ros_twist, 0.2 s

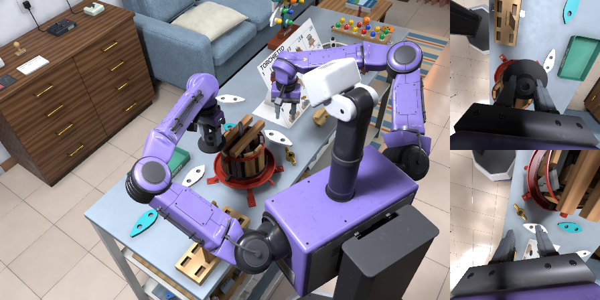R 501 -161 240, 0 0 -100, 64 77 0, 42. L 490 132 298, 0 -1 -100, 91 41 0, 38. Base. Camera -360 457 1206, 63 -27 -73, -49 -87 -10

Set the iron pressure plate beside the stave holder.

right_twist: {linear: {x: 0.075, y: 0.203, z: 0.112}, angular: {x: -0.03, y: 0.01, z: -0.61}}
right_gripper: {position: 0.042}
left_twist: {linear: {x: -0.026, y: 0.107, z: -0.209}, angular: {x: 0.00, y: 0.00, z: 0.00}}
left_gripper: {position: 0.027}
cmd_vel: {linear: {x: 0.000, y: 0.000}, angular: {z: 0.00}}
